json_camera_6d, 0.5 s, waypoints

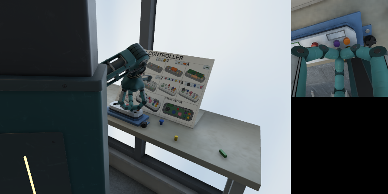R -58 50 715, -6 92 39, 22 39 -90, 6, tips 0 -11 137, 9 5 137, -11 6 137. Base. Camera 376, 6 -92 -38
{"arm": {"position": [-0.058, 0.050, 0.715], "rotation": [0.974, -0.028, 0.223, 0.216, 0.390, -0.895], "gripper": 0.006, "thumb": [0.000, -0.011, 0.137], "index": [0.009, 0.005, 0.137], "middle": [-0.011, 0.006, 0.137]}, "base": [0.000, 0.000, 0.000]}

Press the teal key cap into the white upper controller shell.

{"arm": {"position": [-0.058, 0.054, 0.717], "rotation": [0.977, -0.023, 0.211, 0.203, 0.390, -0.898], "gripper": 0.000, "thumb": [0.000, -0.003, 0.131], "index": [-0.004, -0.002, 0.126], "middle": [0.002, -0.001, 0.126]}, "base": [0.000, 0.000, -0.001]}
